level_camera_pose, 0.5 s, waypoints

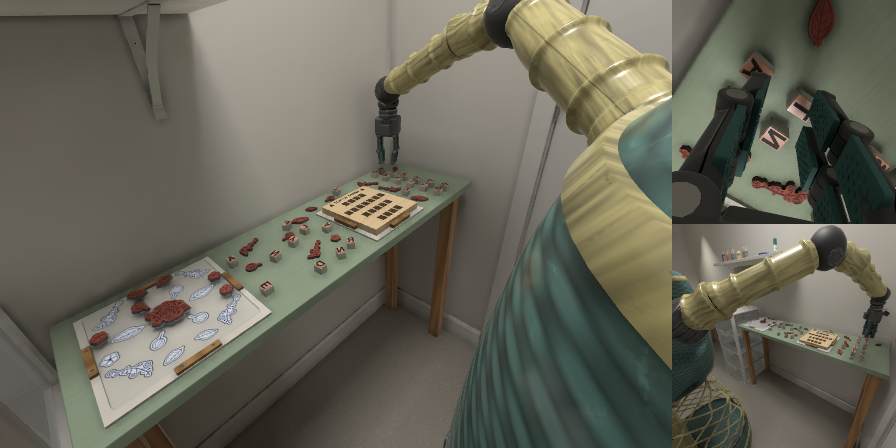R 160 382 1101, 0 100 -1, 93 0 -38, 32. Base. Camera 453, -4 51 86, 100 8 0
R540596525500600499593500462032 B500500500

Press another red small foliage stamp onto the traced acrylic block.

R549597538500600500593500462032
